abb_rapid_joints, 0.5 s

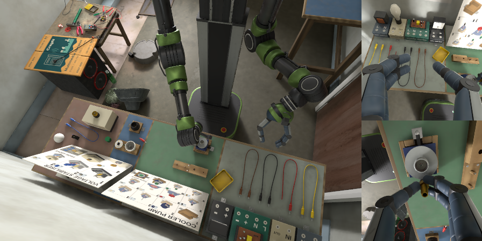R joints -27 27 45 19 -107 30, 481 16 895, 1 -1 -100, 100 -6 1, 4, tips 0 -10 145, 12 10 146, -12 12 146. L joints 37 -12 121 58 -98 50, 477 330 1116, 71 0 -71, 0 -100 0, 39, tips 0 29 146, 12 -28 147, -12 -28 146. Torso joints 832. Base. Camera 784 157 1912, -34 -22 -91, -30 95 -12
T_ROB_R: MoveAbsJ [-26.7,27.4,45.4,18.9,-107.1,30.5], vmax, fine, tool0;
T_ROB_R: g_MoveTo 4.3;
T_ROB_R: Set_thumb [0.0,-10.2,144.6];
T_ROB_R: Set_index [11.5,10.5,146.0];
T_ROB_R: Set_middle [-11.5,11.9,146.2];
T_ROB_L: MoveAbsJ [37.1,-11.8,120.8,58.0,-97.5,50.3], vmax, fine, tool0;
T_ROB_L: g_MoveTo 39.4;
T_ROB_L: Set_thumb [0.0,28.7,145.7];
T_ROB_L: Set_index [11.5,-27.9,146.6];
T_ROB_L: Set_middle [-11.5,-27.7,146.4];
Set_torso [831.6];
Set_base [0.0,0.0,0.0];

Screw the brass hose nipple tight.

T_ROB_R: MoveAbsJ [-22.3,12.9,67.3,40.3,-77.1,90.3], vmax, fine, tool0;
T_ROB_R: g_MoveTo 0.0;
T_ROB_R: Set_thumb [0.0,5.7,136.1];
T_ROB_R: Set_index [11.5,-1.9,140.1];
T_ROB_R: Set_middle [-11.5,-1.1,141.1];
T_ROB_L: g_MoveTo 39.8;
T_ROB_L: Set_thumb [0.0,29.2,146.1];
T_ROB_L: Set_index [11.5,-28.3,146.7];
T_ROB_L: Set_middle [-11.5,-28.4,146.8];
Set_base [-0.1,0.0,0.0];
